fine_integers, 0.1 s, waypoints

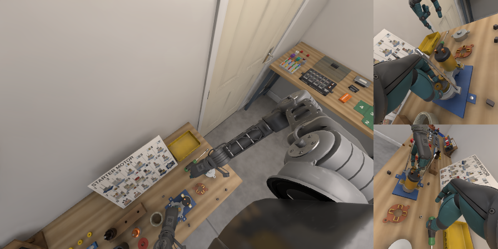R 219 -160 173, 0 0 -100, 46 89 0, 36, tips 15 12 125, 15 81 126, 6 44 74, -10 40 66. L 183 71 99, 3 -4 -100, -57 82 -5, 13, tips 15 -27 125, 16 -66 126, 7 -44 70, -10 -40 65. Base. Camera 200 -46 1027, 28 -32 -90, -75 -66 0
21925,-16005,17260,-7446,-30503,17,3554,1502,1196,12463,1482,8137,12562,649,4363,7403,-977,4008,6567,18279,7090,9883,-9431,29768,-769,1330,1483,-2677,12459,1560,-6637,12574,653,-4376,6996,-993,-4032,6465,0,0,0

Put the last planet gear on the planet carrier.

21925,-16011,17260,-7447,-30502,19,3524,1494,1142,12463,1482,8119,12561,651,4391,7356,-981,4058,6485,18246,7597,10984,-9468,29677,-726,1330,1466,-2679,12453,1555,-6622,12569,579,-4374,7161,-992,-4035,6486,26,26,-8
